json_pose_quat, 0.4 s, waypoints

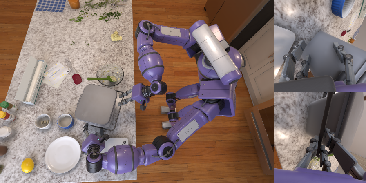R 585 152 1080, 73 2 -68, 68 -18 71, 12. L 761 302 999, 21 -71 -68, 70 -38 61, 80. Camera 574 467 1940, -8 -40 -91, -100 3 7
{"right": {"position": [0.585, 0.152, 1.080], "rotation": [0.248, 0.702, 0.591, 0.310], "gripper": 0.012}, "left": {"position": [0.761, 0.302, 0.999], "rotation": [0.398, 0.828, 0.391, -0.060], "gripper": 0.080}}

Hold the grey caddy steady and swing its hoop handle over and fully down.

{"right": {"position": [0.593, 0.150, 1.123], "rotation": [0.239, 0.705, 0.593, 0.307]}, "left": {"position": [0.761, 0.301, 0.999], "rotation": [0.398, 0.827, 0.392, -0.059]}}
